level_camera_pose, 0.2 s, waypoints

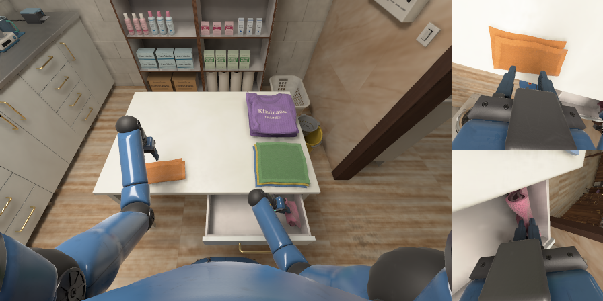R 283 896 282, 71 70 0, 70 -71 0, 9. L -344 720 466, 0 100 6, 99 -1 13, 49. Base. Head 0 55. Camera 1662, 0 82 57, 100 0 0
R571724321571570500570429500009 L414680367500600506599499513049 B500500500 E500500

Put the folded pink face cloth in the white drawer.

R567727321571571500571429500005 L414680366500600506599499513049 E497500
